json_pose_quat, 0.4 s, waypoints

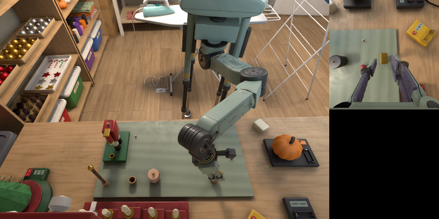R 820 73 986, -8 38 -92, 98 19 0, 38. Camera 1089 -25 1651, -59 -18 -78, -23 97 -4
{"arm": {"position": [0.820, 0.073, 0.986], "rotation": [0.155, -0.622, -0.757, -0.126], "gripper": 0.038}}

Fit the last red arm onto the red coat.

{"arm": {"position": [0.820, 0.074, 0.958], "rotation": [0.152, -0.609, -0.769, -0.125]}}
